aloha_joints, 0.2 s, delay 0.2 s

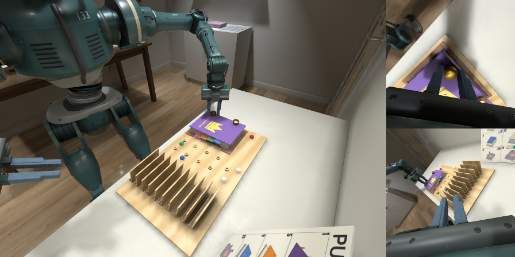R joints 72 78 -86 120 -41 33 -42, 415 -164 236, 26 87 -42, 80 -43 -41, 12. L joints 23 85 -46 117 76 -72 168, 329 401 67, -1 -1 -100, 69 72 -1, 30. Torso joints 388. Base. Camera 777 -105 522, -59 50 -63, 66 75 -2
[0.408, 1.488, -0.801, 2.037, 1.333, -1.256, 2.925, 0.27, 1.255, 1.364, -1.497, 2.086, -0.710, 0.583, -0.740, 0.11, 0.388, 0.000, 0.000, 0.000]

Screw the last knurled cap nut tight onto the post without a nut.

[0.408, 1.488, -0.801, 2.038, 1.333, -1.256, 2.930, 0.00, 1.255, 1.364, -1.497, 2.086, -0.710, 0.583, -0.740, 0.11, 0.388, 0.000, 0.000, 0.000]
